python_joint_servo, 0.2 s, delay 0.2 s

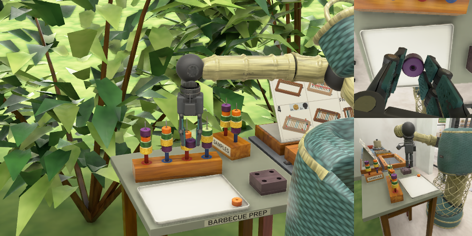R joints 104 11 91 92 105 93 -77, 676 184 188, -1 0 -100, -37 -93 0, 33. Torso joints 568. Camera -918 760 891, 89 -30 -35, -32 -95 -1
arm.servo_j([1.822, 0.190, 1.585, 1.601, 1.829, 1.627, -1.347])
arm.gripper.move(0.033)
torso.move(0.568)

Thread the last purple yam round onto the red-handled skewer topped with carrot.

arm.servo_j([1.855, 0.169, 1.595, 1.386, 1.838, 1.696, -1.531])
arm.gripper.move(0.027)
